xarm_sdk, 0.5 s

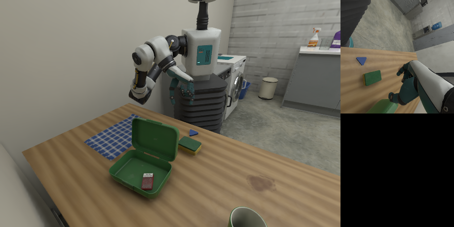R 439 -205 230, 33 -12 -94, 10 99 -9, 36, tips 15 12 124, 15 82 125, 6 44 74, -10 40 66, -21 39 59. Camera 985 -318 486, -87 10 -48, 14 99 -4
arm.set_servo_cartesian([439.2, -205.3, 230.3, -174.6, 19.8, 176.1])
arm.set_gripper_position(317)
arm.move_thumb(14.9, 12.0, 124.1)
arm.move_index(15.0, 81.6, 125.1)
arm.move_middle(6.2, 43.9, 74.1)
arm.move_ring(-9.7, 40.5, 65.9)
arm.move_little(-21.1, 39.4, 59.3)

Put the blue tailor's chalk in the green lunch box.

arm.set_servo_cartesian([365.7, -135.6, 142.8, -178.5, 16.5, 165.9])
arm.move_thumb(15.0, 12.3, 124.2)
arm.move_index(15.0, 81.3, 125.1)
arm.move_middle(6.2, 43.9, 74.2)
arm.move_ring(-9.7, 40.5, 65.6)
arm.move_little(-21.7, 39.5, 58.8)
